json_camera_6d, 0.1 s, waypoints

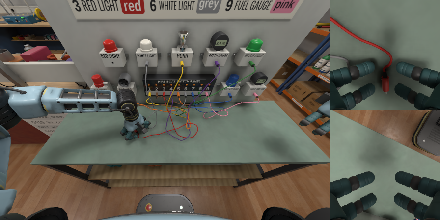R 510 65 392, 0 67 74, -90 31 -29, 26, tips 19 -21 109, 19 21 109, -19 21 109, -19 -20 109. L -137 116 557, 0 67 74, -72 52 -47, 27, tips 19 22 109, 19 -21 109, -19 -22 109, -19 22 109. Base. Head 0 48. Camera 502, 0 -67 -75
{"right": {"position": [0.510, 0.065, 0.392], "rotation": [0.427, 0.668, -0.609, -0.904, 0.314, -0.289], "gripper": 0.026, "thumb": [0.019, -0.021, 0.109], "index": [0.019, 0.021, 0.109], "middle": [-0.019, 0.021, 0.109], "ring": [-0.019, -0.020, 0.109]}, "left": {"position": [-0.137, 0.116, 0.557], "rotation": [0.697, 0.533, -0.479, -0.717, 0.518, -0.467], "gripper": 0.027, "thumb": [0.019, 0.022, 0.109], "index": [0.019, -0.021, 0.109], "middle": [-0.019, -0.022, 0.109], "ring": [-0.019, 0.022, 0.109]}, "base": [0.000, 0.000, 0.000], "head": [-0.001, 0.838]}

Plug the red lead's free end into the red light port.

{"right": {"position": [0.510, 0.065, 0.392], "rotation": [0.427, 0.668, -0.609, -0.904, 0.314, -0.289], "gripper": 0.025, "thumb": [0.019, -0.021, 0.109], "index": [0.019, 0.021, 0.109], "middle": [-0.019, 0.021, 0.109], "ring": [-0.019, -0.020, 0.109]}, "left": {"position": [-0.136, 0.118, 0.557], "rotation": [0.687, 0.541, -0.485, -0.727, 0.511, -0.459], "gripper": 0.027, "thumb": [0.019, 0.021, 0.109], "index": [0.019, -0.021, 0.109], "middle": [-0.019, -0.023, 0.109], "ring": [-0.019, 0.023, 0.109]}, "base": [0.000, 0.000, 0.000], "head": [-0.018, 0.828]}
